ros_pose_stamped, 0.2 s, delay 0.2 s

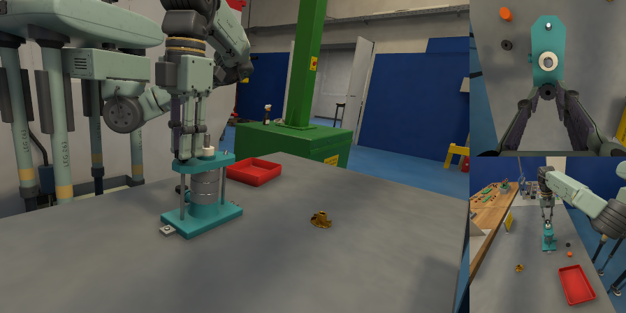R 612 -202 163, 0 0 -100, 97 -25 0, 29. Base. Camera 899 -558 273, -44 86 -27, 88 47 7
pose: {position: {x: 0.6119, y: -0.2024, z: 0.1630}, orientation: {x: -0.791, y: -0.612, z: 0.000, w: 0.000}}
gripper: {position: 0.0293}
base: {forward: 0.0000, left: 0.0000, turn_left: 0.000}

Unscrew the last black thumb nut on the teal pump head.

pose: {position: {x: 0.6120, y: -0.2023, z: 0.1629}, orientation: {x: -0.791, y: -0.611, z: 0.000, w: 0.000}}
gripper: {position: 0.0448}
base: {forward: -0.0001, left: 0.0000, turn_left: 0.000}
